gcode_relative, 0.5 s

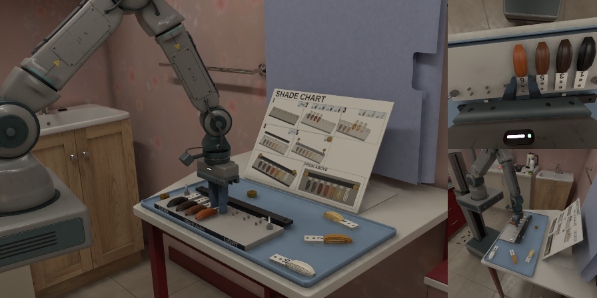R 507 -57 38, -2 1 -100, -15 99 1, 23. Base. Camera -50 -1037 510, 49 83 -27, 85 -52 -5

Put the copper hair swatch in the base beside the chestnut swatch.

G91 G1 X0.0 Y0.0 Z0.0 A0.0 B0.0 C0.0 S38.0
